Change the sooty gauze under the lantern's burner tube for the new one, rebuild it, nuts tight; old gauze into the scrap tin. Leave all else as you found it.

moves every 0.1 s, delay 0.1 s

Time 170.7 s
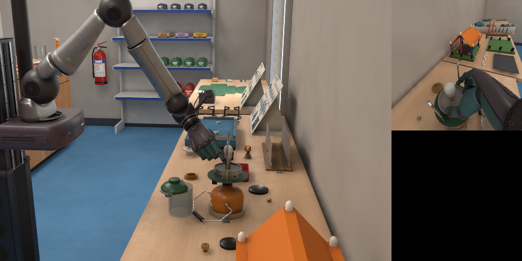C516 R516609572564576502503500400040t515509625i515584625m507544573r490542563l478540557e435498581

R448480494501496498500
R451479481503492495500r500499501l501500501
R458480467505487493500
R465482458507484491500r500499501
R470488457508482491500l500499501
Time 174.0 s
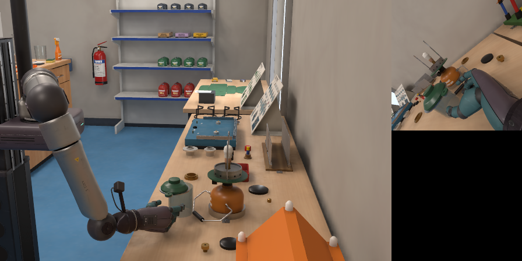C516 R476640549530514594595500469040t515509625i515584625m507544574r490540566l478539560e403554511

Rt500495501i501507501m499501512r500499505l501499501
Rt500488500i503512501m498514535r499501525l502497513
Rt500483499i505517499m498537546r497527550l499509538
Rt500485498i504512498m499557535r496554548l493542546
Rt500491498i503508498m500541515r498562525l491565526
Rm500524501r500534505l492551503
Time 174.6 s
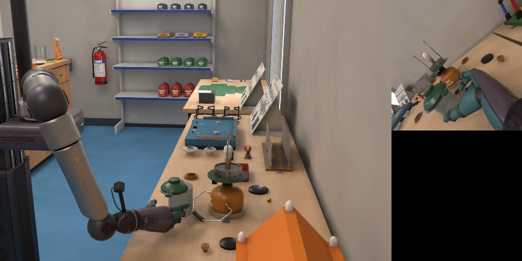C516 R476640549530514594595500469085t515492624i520602625m504580624r487565618l477550601e403554511

Rm500511499r501516498l500521495
Rr500507499l501508496
Rr500506499
hold
hold
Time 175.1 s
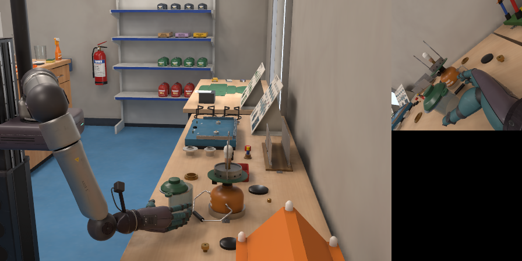C516 R476640549530514594595500469096t515488623i521605624m504606625r487606622l472603603e403554511

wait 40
R495499500500503500500
R490499499500506500500
R483500496500511500500
R479500495500513500500
R479500495500513500500
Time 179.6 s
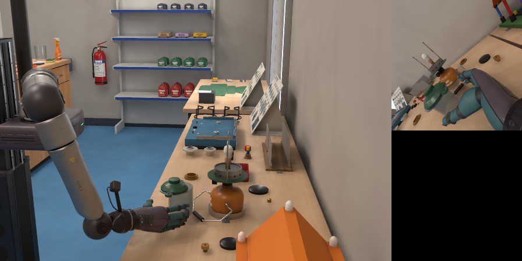C516 R473640549536514592593500464096t515488623i521605624m504606625r487607622l472604603e400553510

R483499497500510500500
R490499499
hold
hold
hold
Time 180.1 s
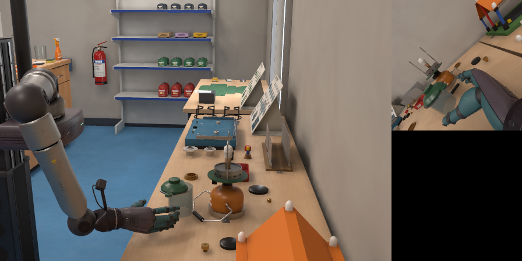C516 R468640547548514587587500452096t515488623i521605624m504606625r487607622l472604603e392553507

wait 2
R504501510
R510503520
R516505532e510513501
R519505537
R518504534
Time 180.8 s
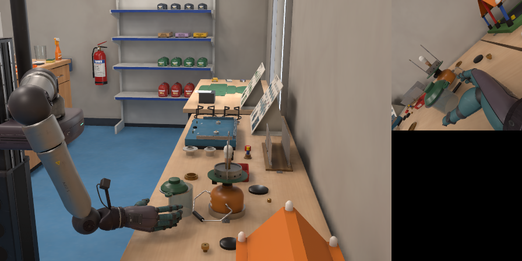C516 R471641552548514587588500452096t515488623i521605624m504606625r487607622l472604603e394555508

R514503529
R511503522
R509502518
R506501512
hold
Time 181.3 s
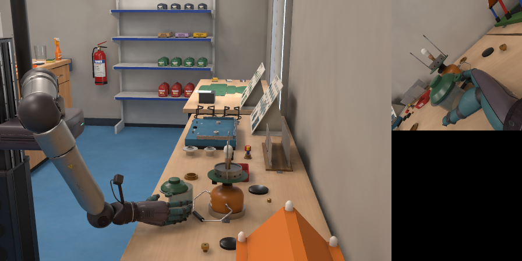C516 R477643564548514587588500452096t515488623i521605624m504606625r487607622l472604603e399560509

hold
hold
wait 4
Rt500510501i500492501m500494500r500494500l500495502
Rt500517501i500484501m500488500r500488500l501491505
Rt500515501i500486501m500488500r500488500l500490505
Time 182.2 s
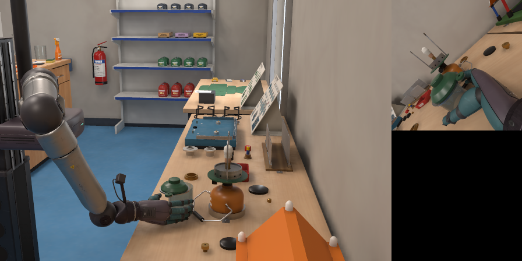C516 R478643565548514587588500452096t515491624i521603625m504605625r487605622l472602604e400560510

Rt500511500i500488500m500488500r500488500l500490503
Ri500499500m500489500r500489500l500494502
Rt500507500i500497500m500501500r500495500l500499500
hold
Rt500508500i500493500m500501500r500497500l499500499
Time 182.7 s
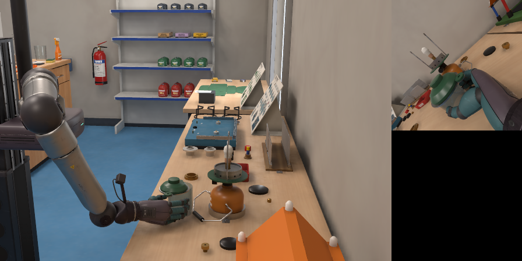C516 R478643565548514587588500452064t515509624i521589625m504588625r487586622l473586610e400560510

Rl499499499
Rm500496500r500497500l499500499
Rt500505500i500494500r500498500l499501498
R499496501499501499500m500498500r500498500
R499492501t500506499i499493500l500501498
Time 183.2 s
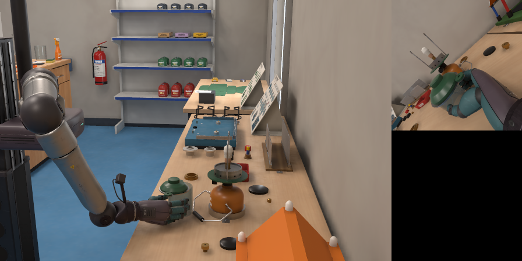C516 R478643565548514587588500452060t515513625i521588625m504588625r487583622l473583611e400560510

R499484501r500498500
R499476501t502506500i500494500m500498500r500498500l500499500e493482498
R501466501t502505500i500495500m500497500r500497500l500498500e492471498
R503458501500499500500r500497500l500497500e493463500
R510450502500498500500t500502500i500497500m500498500r500497500l500497500e498455504
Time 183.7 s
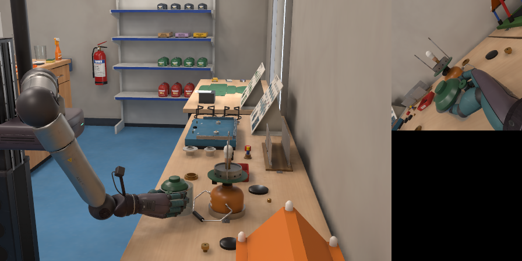C516 R478636565549514586587499451050t515518624i521581625m504586625r487580622l472582609e397555509

R516444503500496500500t500498500i501499500r500497500l500497500e503451509
R523440504500495500500t500491500i501505500r500506500l500507500e505448513
R527438505500494500500
R529437505500494500500t500493500r500506500
R529437505500494499500
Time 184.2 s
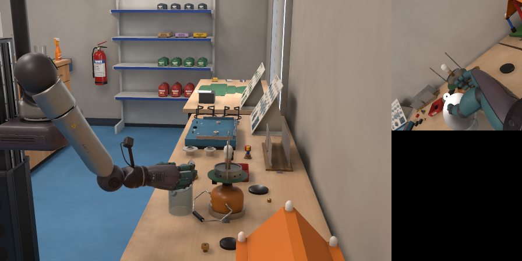C516 R485613566544514589590500456056t515513624i521583625m504584625r487583622l472586609e398533513

R529437505500494499500t500498500
R530437505501495500500e503457524
R530437505501495500500e502460525
R530439505500495500500e503465525
R534449506500495499500
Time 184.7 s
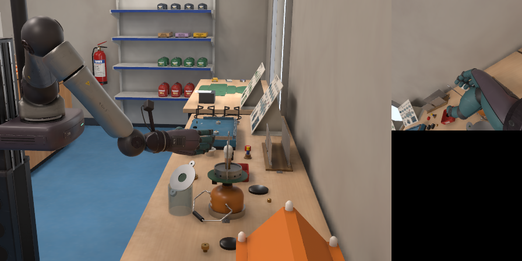C516 R498586568536514592593500463059t515510624i521584625m504584625r487584622l472587609e400513523

R538462507500496499500
R542480507
R541496506
R532513505
R520527504e521527493
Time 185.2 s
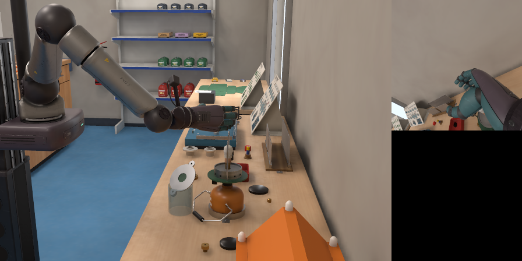C516 R515572570531514594595499469059t515510624i521584625m504584625r487584622l472587609e408508530

R509537502e517531489
R502542501e514533488
R500542500e512532490
R499540501e511530492
R499533501e509525494
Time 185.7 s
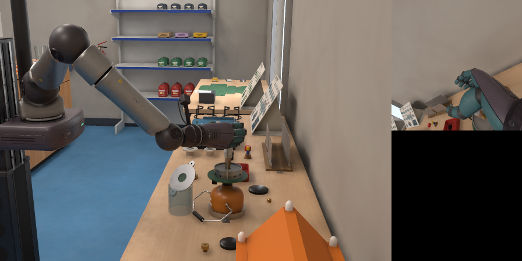C516 R520587571531514594595499468060t515510624i521584625m504584625r487584622l472587609e415521526

R498526501e507520495
R498520501e505516496
R499516500e504513497
R499511501
R499505501
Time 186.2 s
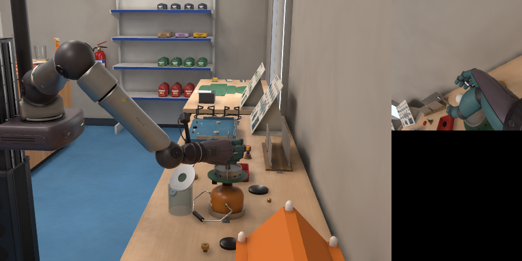C516 R520598571532514594595499468060t515510624i521584625m504584625r487584622l472587609e418530524

hold
hold
R499491500
R499481500
R499470500
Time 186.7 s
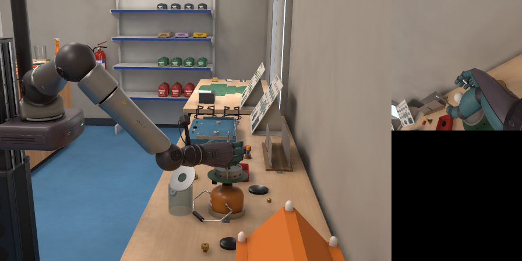C516 R520599571532514594595499468060t515510624i521584625m504584625r487584622l472587609e419530524

R499464501
R499461501
R499460501e488472508
R499460500e488473508
R499461500e488474509
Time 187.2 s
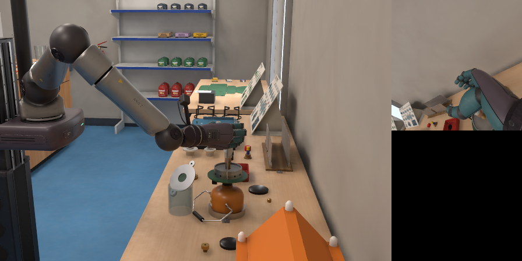C516 R520583571532514594595499468060t515510624i521584625m504584625r487584622l472587609e415519527

R499465501e490477509
R499471501
R499482501
R499491500
hold
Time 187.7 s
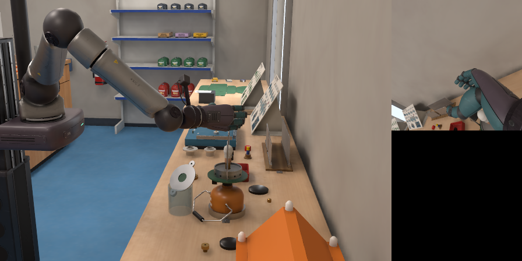C516 R520571571532514594595499468060t515510624i521584625m504584625r487584622l472587609e411510530

hold
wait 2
Rt500497501i499504501m500495498r500499500
Rt500491501i497511501m500481489r500484495l501492501
Rt500484500i495513500m501464469r501462477l504470495
Rt500483498i495516497m501468461r502461458l507453473
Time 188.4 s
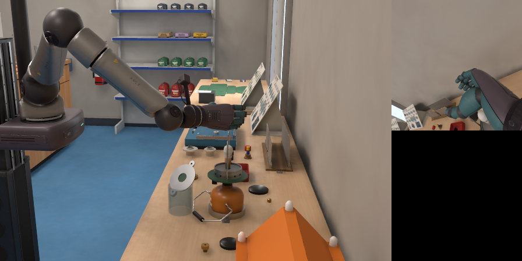C516 R520571571532514594595499468063t515503625i519593626m504569617r487573618l473581610e411510531

Rt501488498m502483465r504476456l505464455
Rr502493473l503486460
Rm501499492r500499490l501499481
Rm500500497r500500494l500501493
Rr500500498l500500498
